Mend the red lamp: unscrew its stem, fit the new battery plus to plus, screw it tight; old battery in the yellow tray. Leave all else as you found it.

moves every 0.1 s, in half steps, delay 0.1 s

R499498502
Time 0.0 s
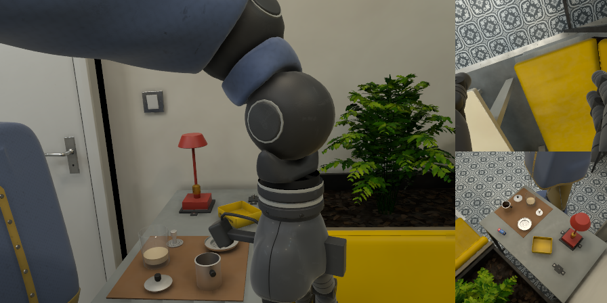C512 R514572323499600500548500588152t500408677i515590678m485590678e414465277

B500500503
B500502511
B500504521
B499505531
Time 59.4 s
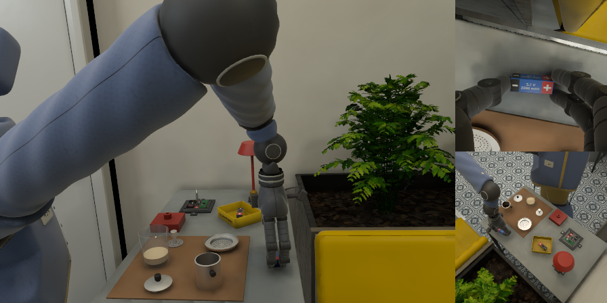C512 R523605440500600500506500400051t500463676i515536678m485537678e498483339

R497462501
R497434501
R497410503t500509498
R492396510e468452501
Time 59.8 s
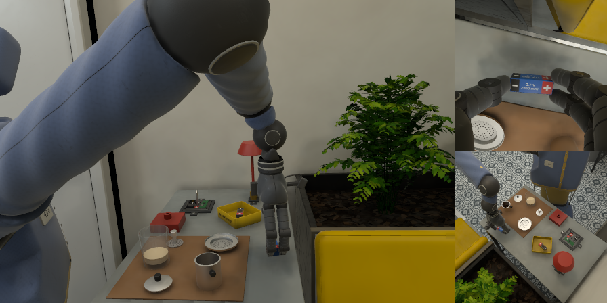C512 R523595440500600500506500400050t500463676i515535678m485537678e496480338

R484398520498500499500e469448514
R471416543e481454534
R459436566498502499500e491458552
R449454579497504497500
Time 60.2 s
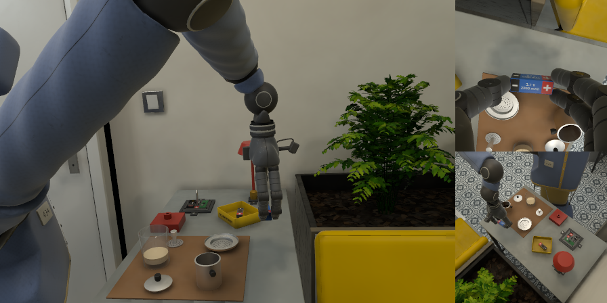C512 R518575447501600500505500400050t500463676i515535678m485537678e489469341

R443468585
R440482589498504499500
R440488589499504497500e504480581
R441492591e502480582
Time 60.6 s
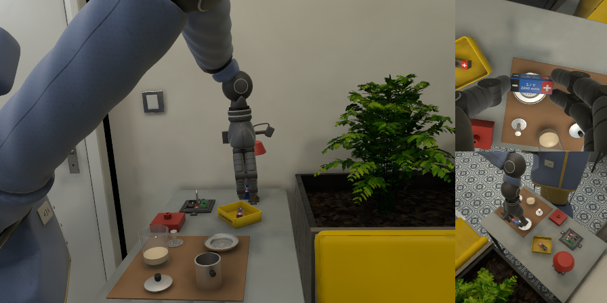C512 R507569465503600498502498400050t500463676i515535678m485537678e489462357

R439492590501502498500e501484584
R441492589501504498500e500488585
R441492589499504497500e498490587
R440492589499504497500e495490590
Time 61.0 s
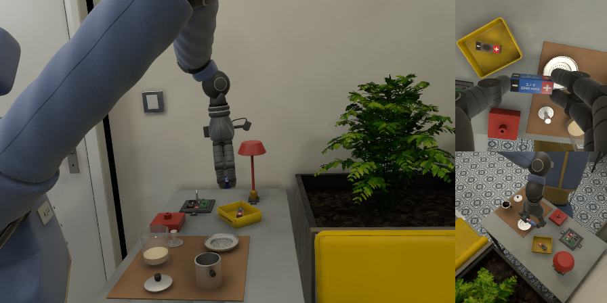C512 R494568485505600497500497400050t500463676i515535678m485537678e489456377

R440492589e490490590
R441492589501502498500e488492589
R441494589501504498500e483494592
R441494591501504498500
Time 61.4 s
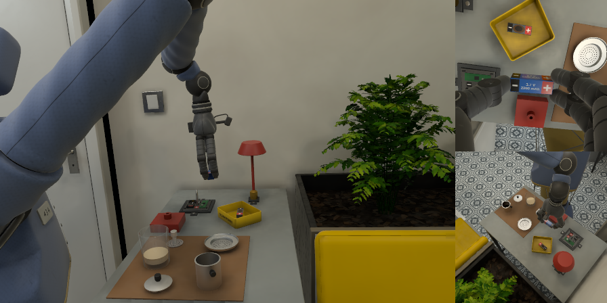C512 R481567505507600495497495400050t500463676i515535678m485537678e486453399

R441496589499504497500
R440502589499502497500
R442514587500502496500
R446532582e481518593
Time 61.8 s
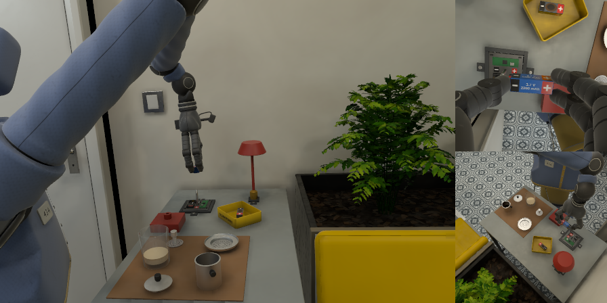C512 R470567522508599494495494400050t500463676i515535678m485537678e480452421

R452552572501504498500e488528585
R468574546
R483592522
R496596505
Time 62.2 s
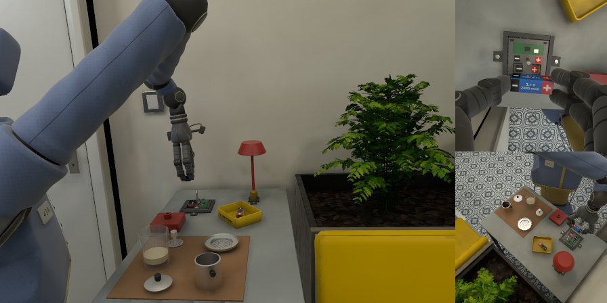C512 R460581537510599493493493400050t500463676i515535678m485537678e476458440

R498586499
R496562499
R496538499
R497514501
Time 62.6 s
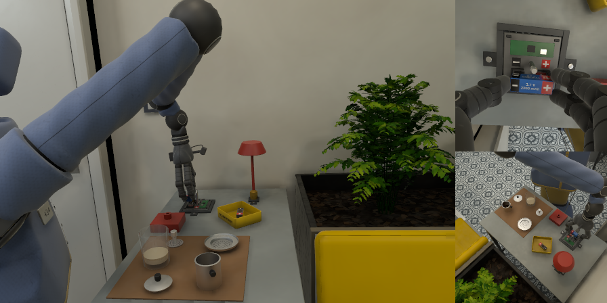C512 R460598537510599493493494400050t500463676i515535678m485537678e483469446

R497502501
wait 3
R498498499
hold
R498498499
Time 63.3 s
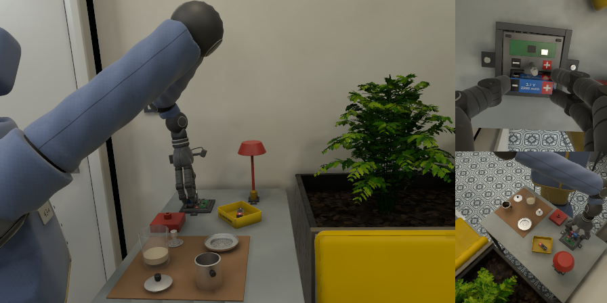C512 R460599537510599494493494400050t500463676i515535678m485537678e484470446

Re497496501
hold
hold
R497502501
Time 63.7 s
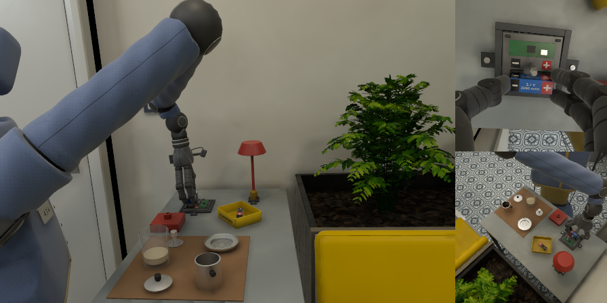C512 R460599537510599494493494400050t500463676i515535678m485537678e483469446

R497504501498498499500
R498504499
R497504501
R497502503
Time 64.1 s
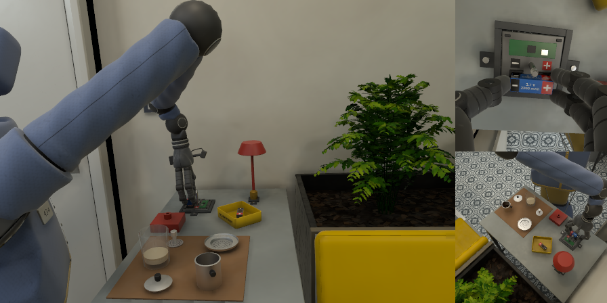C512 R460600537510599493494493400050t500463676i515535678m485537678e483470447

R496500505
R497500503502500505500
R500500500507500511500
R503502497508500514500
